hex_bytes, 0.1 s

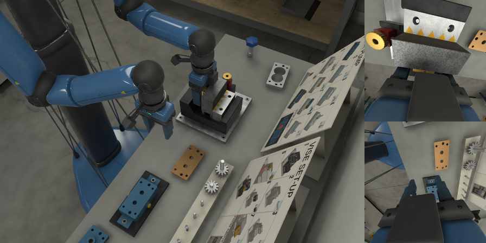R -111 802 536, 0 100 0, 86 0 -51, 52. L 20 874 720, 0 100 0, -52 0 -85, 67. Base. Camera 973, -5 82 57, 100 6 0

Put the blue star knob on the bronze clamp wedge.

80080080080080080072A7E67FF79E8008008004A1800800800
